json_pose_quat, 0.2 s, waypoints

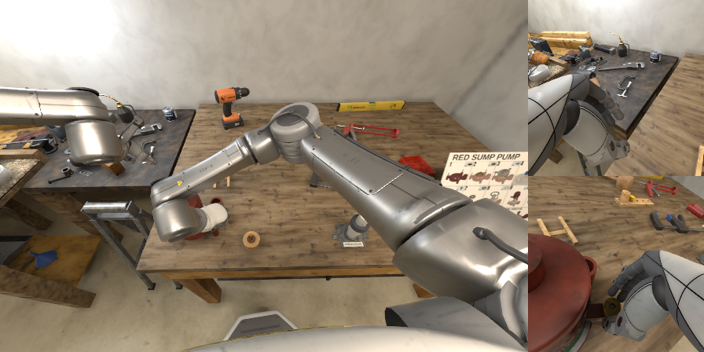R 462 125 91, 14 24 -96, 53 -84 -13, 30, tips 15 28 134, 26 74 135, 7 74 135, -11 43 71. L 626 298 261, 32 -28 -91, -67 -74 0, 31, tips 15 -27 134, 25 -75 135, 7 -74 135, -11 -44 71. Base. Camera 134 -8 689, 65 -9 -76, -14 -99 0
{"right": {"position": [0.462, 0.125, 0.091], "rotation": [0.096, -0.953, -0.268, -0.101], "gripper": 0.030, "thumb": [0.015, 0.028, 0.134], "index": [0.026, 0.074, 0.135], "middle": [0.007, 0.074, 0.135], "ring": [-0.011, 0.043, 0.071]}, "left": {"position": [0.626, 0.298, 0.261], "rotation": [0.076, 0.911, -0.352, 0.203], "gripper": 0.031, "thumb": [0.015, -0.027, 0.134], "index": [0.025, -0.075, 0.135], "middle": [0.007, -0.074, 0.135], "ring": [-0.011, -0.044, 0.071]}, "base": [0.000, 0.000, 0.000]}

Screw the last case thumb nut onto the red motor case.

{"right": {"position": [0.454, 0.118, 0.090], "rotation": [0.095, -0.954, -0.267, -0.101], "middle": [0.007, 0.073, 0.135]}, "left": {"position": [0.625, 0.298, 0.261], "rotation": [0.075, 0.911, -0.352, 0.203], "thumb": [0.014, -0.027, 0.134], "middle": [0.006, -0.075, 0.135]}}
